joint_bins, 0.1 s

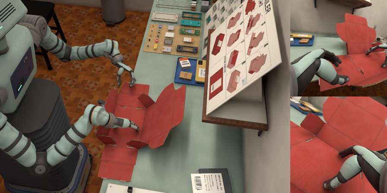R joints 38 15 -27 106 41 -96 78, 533 -31 815, 4 31 -95, 100 1 5, 81, tips 13 -7 103, 18 90 104, 3 90 105. L joints 13 27 6 115 85 -76 52, 484 193 847, 2 -81 -59, -100 -2 0, 40, tips 13 -13 105, 18 -66 105, 4 -66 106. Torso joints 194. Base. Camera 748 -770 1935, -11 63 -76, 99 16 -1

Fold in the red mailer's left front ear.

128 128 128 128 128 127 128 220 128 128 128 128 128 128 128 128 128 119 125 126 139 124 129 129 124 128 128 128 128 128 128 128 128 128 127 128 128 128
